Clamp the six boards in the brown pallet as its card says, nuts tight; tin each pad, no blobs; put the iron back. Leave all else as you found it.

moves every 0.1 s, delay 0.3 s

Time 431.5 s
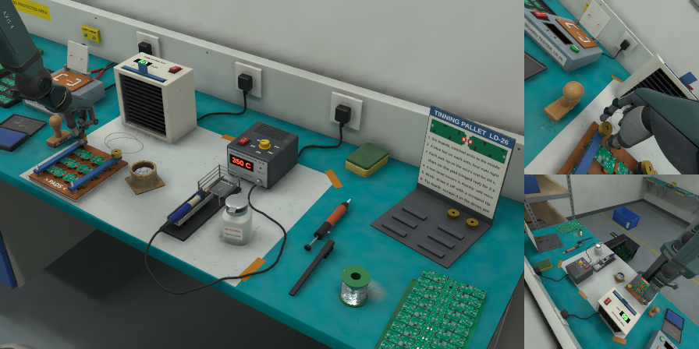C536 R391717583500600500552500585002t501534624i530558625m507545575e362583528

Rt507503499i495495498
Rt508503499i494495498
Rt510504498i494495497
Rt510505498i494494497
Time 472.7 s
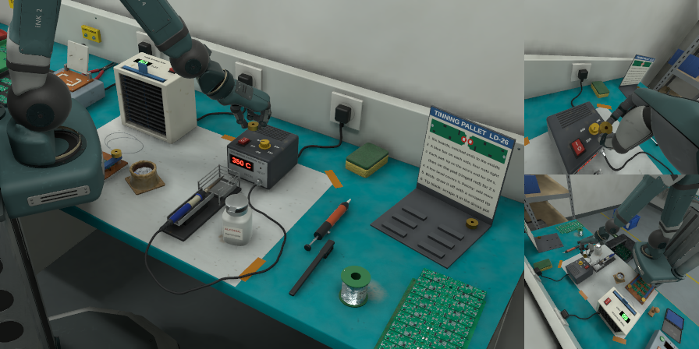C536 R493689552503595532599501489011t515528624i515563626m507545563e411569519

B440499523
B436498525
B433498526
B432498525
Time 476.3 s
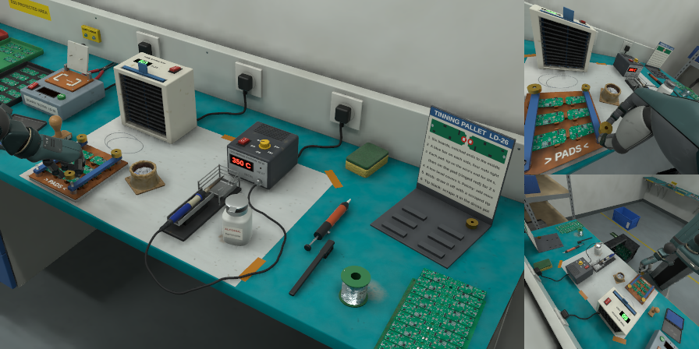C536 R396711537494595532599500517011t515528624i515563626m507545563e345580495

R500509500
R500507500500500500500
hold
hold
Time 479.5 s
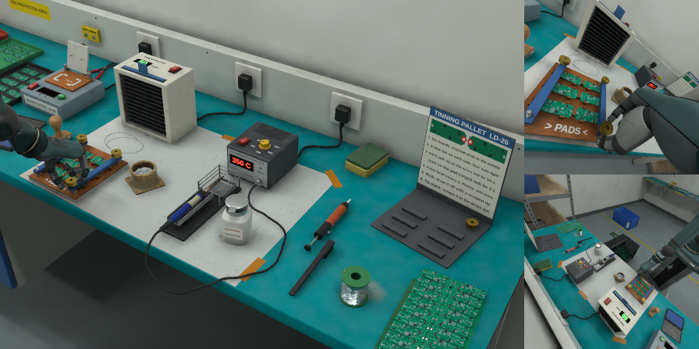C536 R396717538499600504585499553018t515524624i515570626m506543574e347583499

R500500500499499500500
R500500500
hold
hold
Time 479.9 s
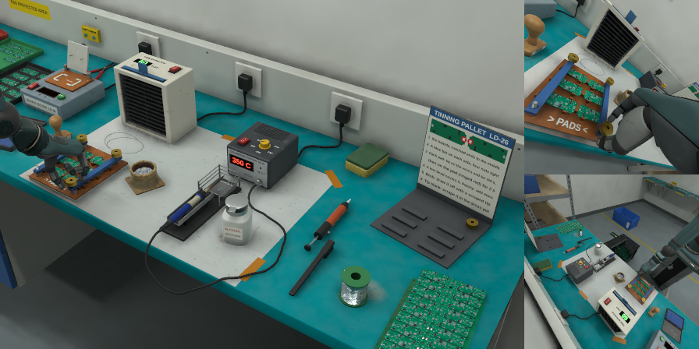C536 R396717538500600500581500558018t515524624i515570626m506543574e347583499

Rt500505500i500493499
hold
hold
Rt500504500i500495500
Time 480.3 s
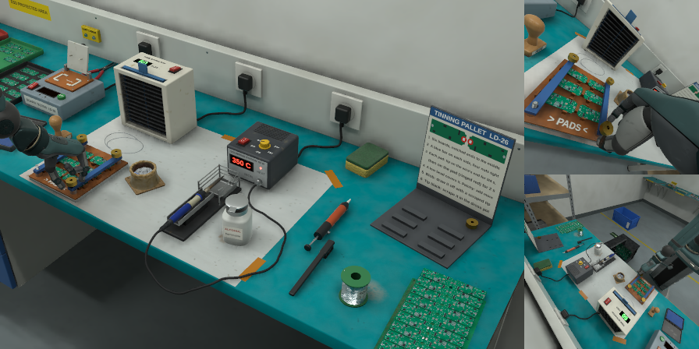C536 R396717538500600500581500558016t515525624i515569626m506543574e347583499

Rt499500500i500499500
Rt500504499i501496499m500500499
Rt500507498i501493498m500500497
Rt501507498
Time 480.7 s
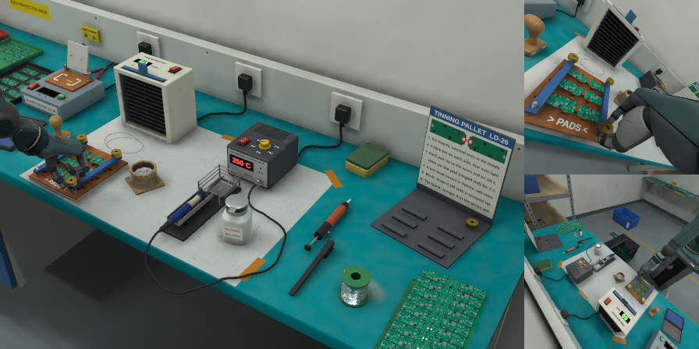C536 R396717538500600500581500558010t515528625i515564626m506543574e347583499

Rt501508498i501492498m500500497
Rm500500497
Rm500500497
Rm500500497
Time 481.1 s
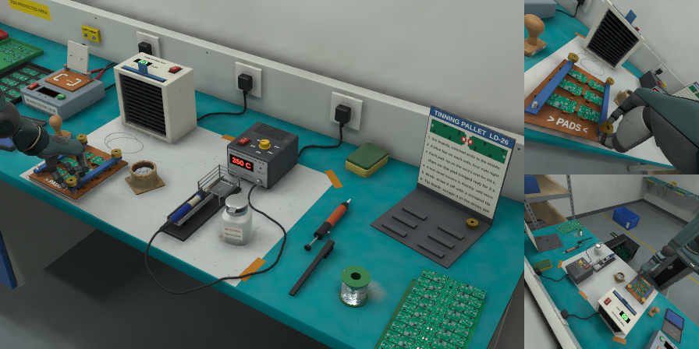C536 R396717538500600500581500558009t515530624i515563625m506544571e347583499

hold
Rm500500497
hold
hold
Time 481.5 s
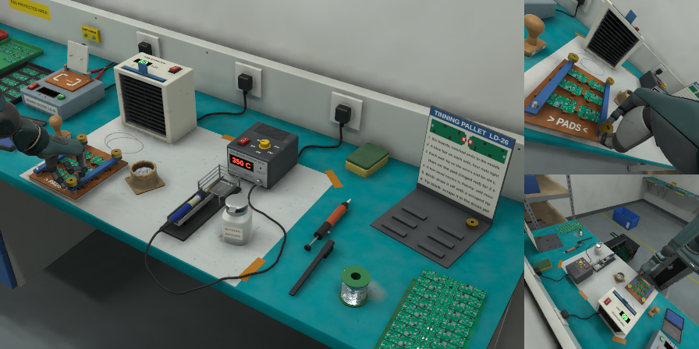C536 R396717538500600500581500558009t515530624i515563625m507544567e347583499

Rm500501497
hold
hold
hold
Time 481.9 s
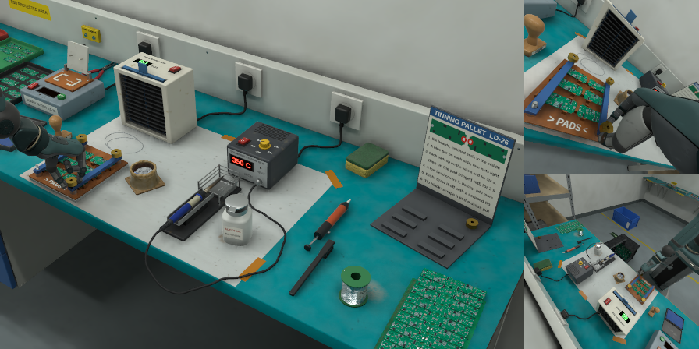C536 R396717538500600500581500558009t515530624i515563625m507544565e347583499

hold
hold
hold
Rt500504499i500497499m500500501
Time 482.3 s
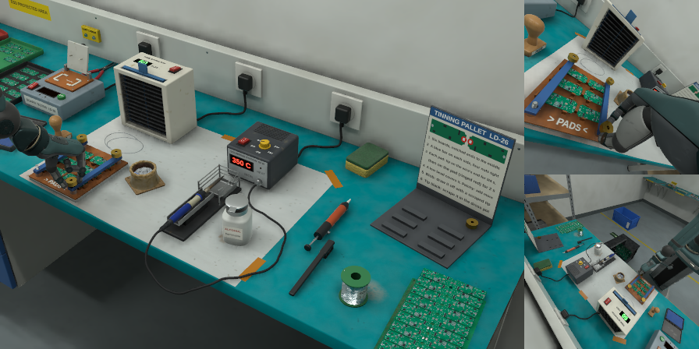C536 R396717538500600500581500558010t515530624i515563625m507545563e347583499

Rt500496500i500504500m500500502
Rt499495500i502505500m500500503
Rt494497500i507503500m500500503
Rt488502500i512498500m500500503
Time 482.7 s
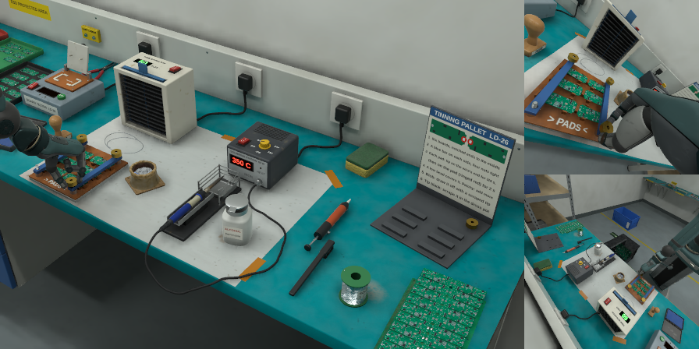C536 R396717538500600500581500558011t515529624i515564625m507545564e347583499

Rt485506500i513494500
Rt489508500i509492500
Rt497508500i502492500m500500501
Rt505510499i497491498
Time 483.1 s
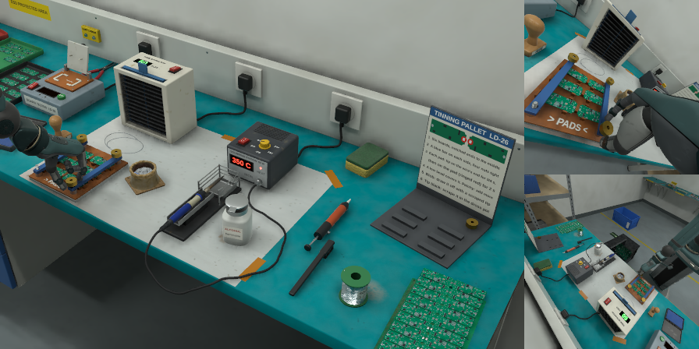C536 R396717538500600500581500558012t504528624i527565625m507545567e347583499

Rt508510499i494490497m500500501
Rt508505500i495493498
Rt508504500m500500501
Rt508504499i495495498
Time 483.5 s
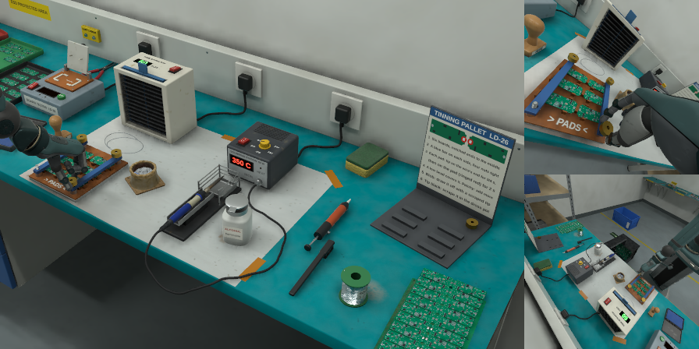C536 R396717538500600500581500558000t502536624i529558625m507545568e347583499

Rt509504498i494495497
Rt510504498i493495497
Rt511505498i494494497
Rt511507498i494493498m500500501
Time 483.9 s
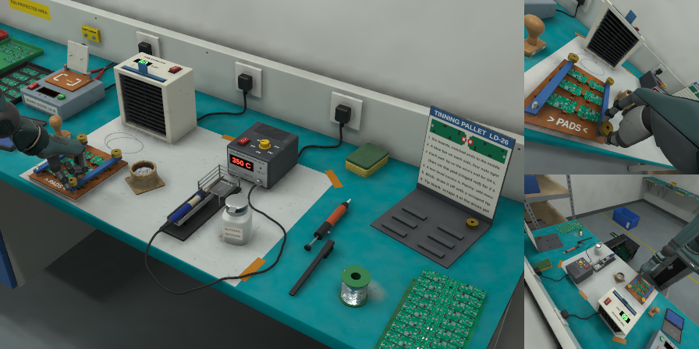C536 R396717538500600500581500558004t505534624i525560626m507545569e347583499

Rt510508498
hold
Rt504499500i498501500
Rt503496500i498504500
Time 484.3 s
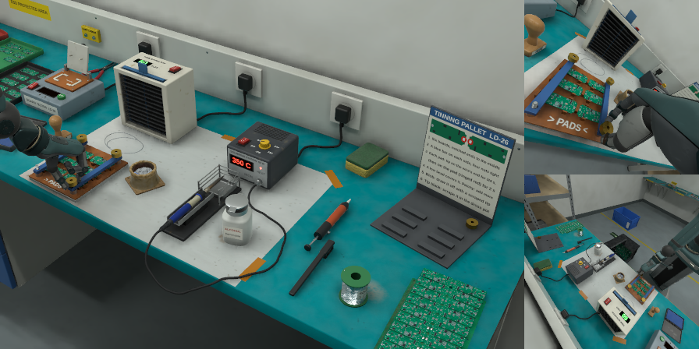C536 R396717538500600500581500558009t512530624i517563626m507545570e347583499

Rt502496499i499504499
Rt496497499i503503499
Rt489500500i510500500
Rt485505500i514496500
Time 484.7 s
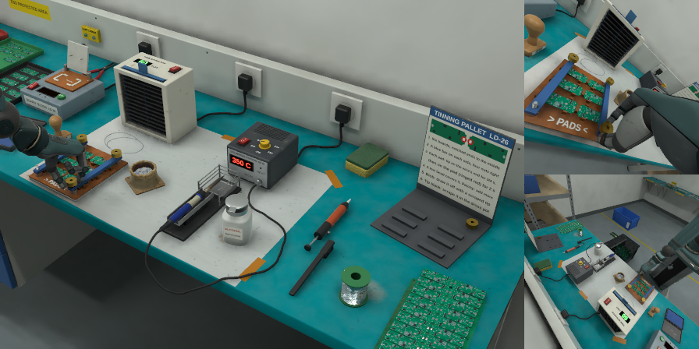C536 R396717538500600500581500558014t517527624i515566626m507545570e347583499

Rt486507500i513493500
Rt494508500i506492500
Rt502509500i499491499
Rt507511499i494490498
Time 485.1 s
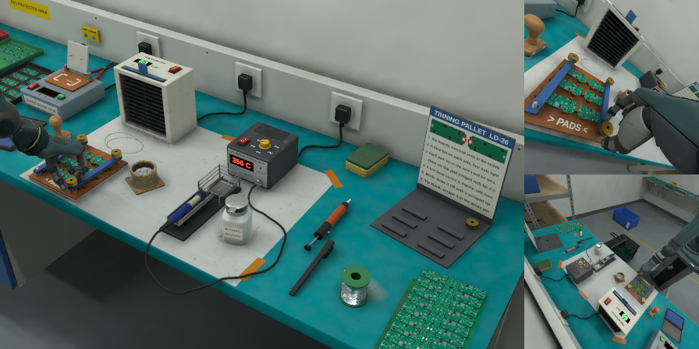C536 R396717538500600500581500558010t502529624i529564625m507545570e347583499

Rt508507500
Rt507505499
Rt508504499i496494498
Rt509504498i495494497
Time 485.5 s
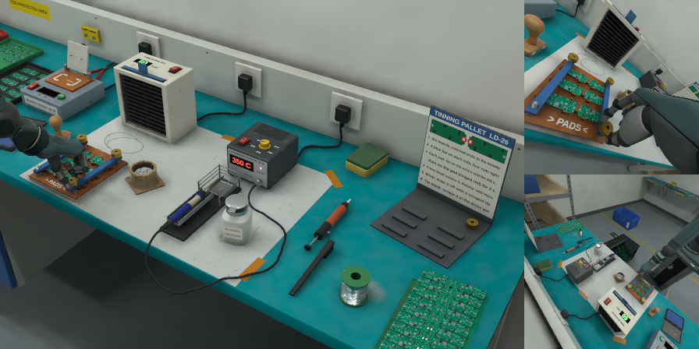C536 R396717538500600500581500558001t503536624i528558626m507545570e347583499

Rt510504498i494495497
Rt511505498i493494497
Rt511506498i493494497
Rt511508498i494493497
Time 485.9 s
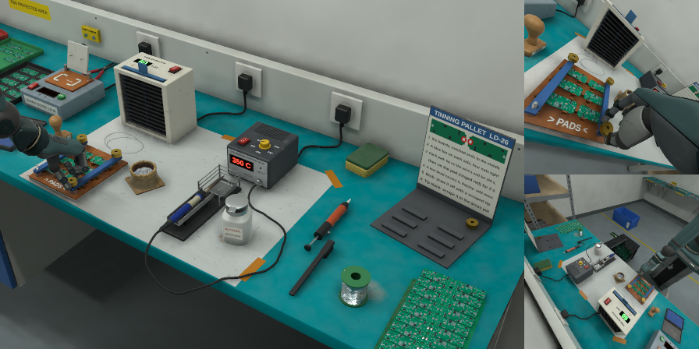C536 R396717538500600500581500558005t505533624i525560625m507545570e347583499

Ri496492498
Rt505500500i497500500
Rt503498500i498503500
Rt502496500i499504500
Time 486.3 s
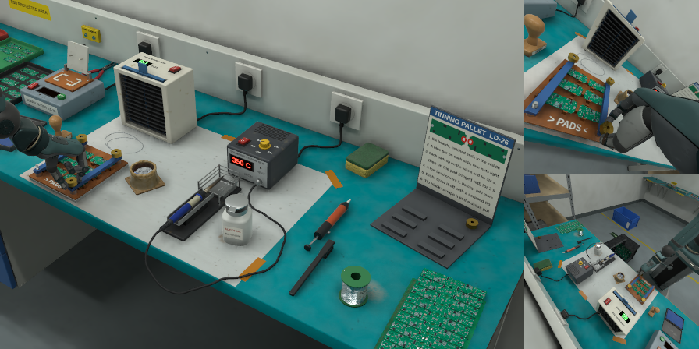C536 R396717538500600500581500558010t514529624i516563625m507545570e347583499

Rt498496500i501503500
Rt492499500i507501500
Rt486503500i513497500
Rt485507500i515494500
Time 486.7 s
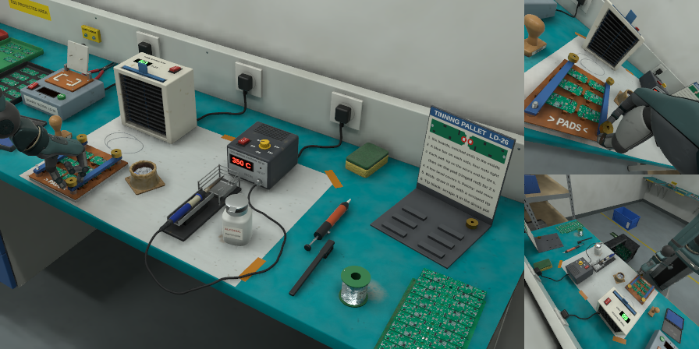C536 R396717538500600500581500558015t516526624i515567626m507545570e347583499

Rt490508499i509493499
Rt499509500i502491499
Rt506510499i496490498
Rt508510499i494490498
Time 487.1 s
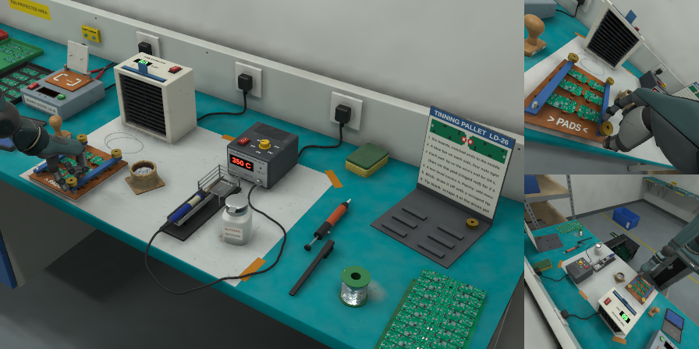C536 R396717538500600500581500558008t500531624i530562626m507545570e347583499

Rt508505499i495493498
Ri495494498
Rt509504499i495494497
Rt510505499i494495497
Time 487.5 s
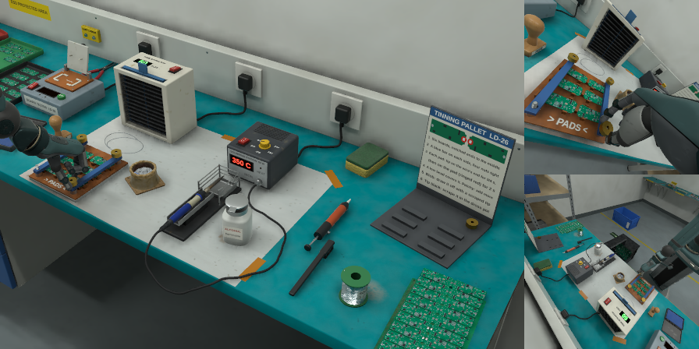C536 R396717538500600500581500558001t503535624i528558626m507545570e347583499

Rt511505498i494494497
Rt511506498i493494497
Rt511507497i494493497
Rt510509497i495492497
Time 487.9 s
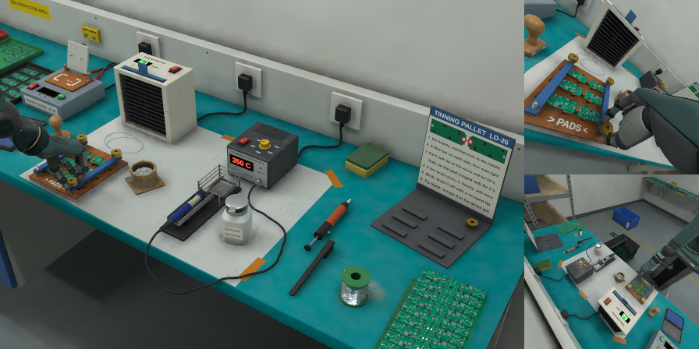C536 R396717538500600500581500558006t506532624i523561625m507545570e347583499

hold
Rt504499500i498501500
Rt502496500i499504500
Rt500496500i499504500
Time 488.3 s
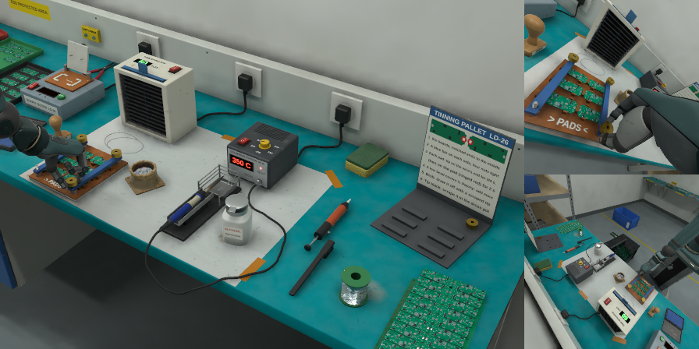C536 R396717538500600500581500558010t515529624i516563625m507545570e347583499

Rt495497500i505503500
Rt488501500i511499500
Rt484506500i514495500
Rt487508500i511492500
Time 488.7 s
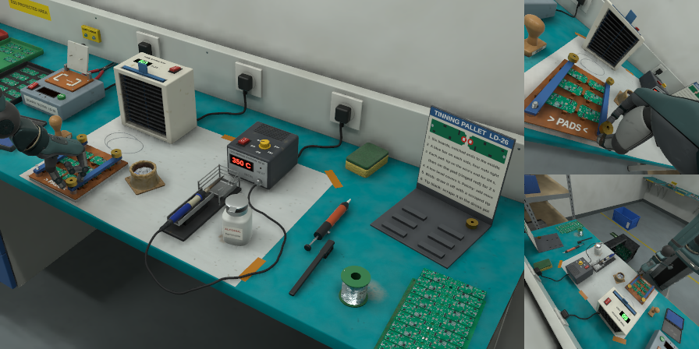C536 R396717538500600500581500558015t515526624i516567625m507545570e347583499

Rt495509500i504492500
Rt503510499i498491498
Rt508510499i495490498
Rt509506500i495493498
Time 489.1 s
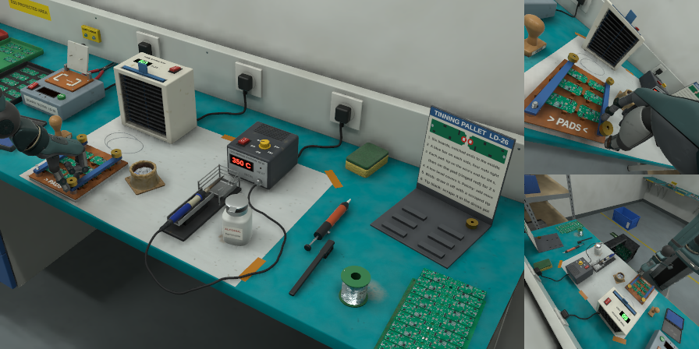C536 R396717538500600500581500558006t500532624i530561625m507545570e347583499

Rt508505500
Rt508504499i495494497
Rt509505498i494494497
Rt511505498i494494497
